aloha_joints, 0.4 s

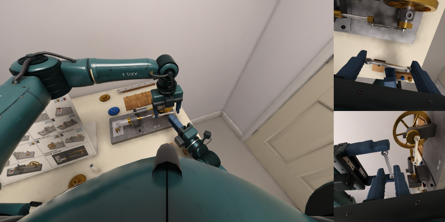R joints -13 17 -31 115 -165 1 -100, 418 -19 136, 81 58 7, 8 1 -100, 17. L joints 85 14 -95 87 -93 84 90, 449 0 140, -3 -1 -100, 27 -96 0, 84. Torso joints 457. Base. Head 0 50. Camera 106 0 560, 64 0 -77, 0 -100 0
[1.482, 0.238, -1.657, 1.525, -1.622, 1.459, 1.567, 0.76, -0.219, 0.298, -0.547, 2.001, -2.875, 0.014, -1.738, 0.16, 0.457, 0.000, 0.000, 0.000, 0.001, 0.874]

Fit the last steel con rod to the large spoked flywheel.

[1.503, 0.176, -1.629, 1.321, -1.580, 1.494, 1.430, 0.67, -0.295, 0.351, -0.530, 2.053, -2.869, -0.025, -1.739, 0.16, 0.457, 0.000, 0.000, 0.000, 0.002, 0.874]
